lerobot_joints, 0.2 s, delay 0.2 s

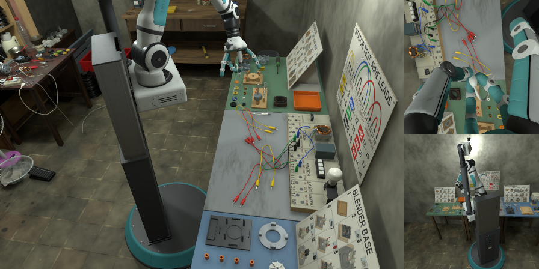R joints -24 17 123 -29 55 -44, 453 66 319, 0 -44 -90, 2 90 -44, 8, tips 0 -9 143, 89 -29 145, 9 9 144, -9 10 144, -89 -29 145. Torso joints 840. Base. Camera -13 -1097 1017, 17 74 -66, 96 -28 -7
{"j1.pos": -24.0, "j2.pos": 17.2, "j3.pos": 123.3, "j4.pos": -29.4, "j5.pos": 54.5, "j6.pos": -44.5, "grip.pos": 5, "thumb_x.pos": 0.0, "thumb_y.pos": -9.1, "thumb_z.pos": 142.7, "index_x.pos": 89.2, "index_y.pos": -29.0, "index_z.pos": 145.1, "middle_x.pos": 9.1, "middle_y.pos": 9.1, "middle_z.pos": 144.1, "ring_x.pos": -9.2, "ring_y.pos": 9.7, "ring_z.pos": 144.0, "little_x.pos": -88.9, "little_y.pos": -28.8, "little_z.pos": 144.6, "t1.pos": 840.1, "forward.pos": 0.0, "left.pos": 0.0, "turn_left.pos": 0.0}

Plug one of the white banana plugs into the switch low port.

{"j1.pos": -23.8, "j2.pos": 17.4, "j3.pos": 123.2, "j4.pos": -29.5, "j5.pos": 54.4, "j6.pos": -44.5, "grip.pos": 0, "thumb_x.pos": 0.0, "thumb_y.pos": 3.9, "thumb_z.pos": 133.7, "index_x.pos": 89.1, "index_y.pos": -28.9, "index_z.pos": 145.6, "middle_x.pos": -8.9, "middle_y.pos": -3.9, "middle_z.pos": 129.1, "ring_x.pos": 7.8, "ring_y.pos": -1.3, "ring_z.pos": 131.0, "little_x.pos": -88.9, "little_y.pos": -28.9, "little_z.pos": 144.5, "t1.pos": 840.1, "forward.pos": 0.1, "left.pos": 0.0, "turn_left.pos": 0.0}
